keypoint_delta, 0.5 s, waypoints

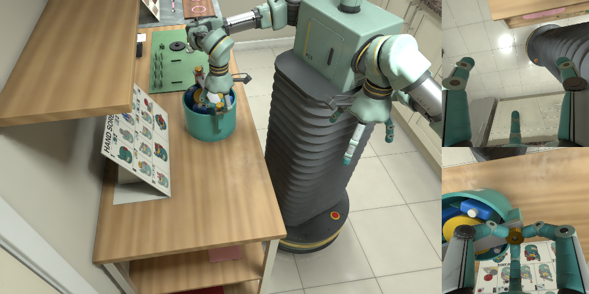R -22 724 821, -1 100 0, -49 0 -87, 24, tips 0 -20 131, 17 10 131, -17 10 132. L 326 592 545, 0 100 0, -48 0 88, 142, tips 0 82 147, 71 -41 147, -71 -41 147. Base. Camera 1780, -2 75 66, 100 3 0

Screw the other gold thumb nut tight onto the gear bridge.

R500500501456499506546499494t500497500i503501500m497502500 L500500500501500500501499500t500500500i500500500m500500500 B500500500
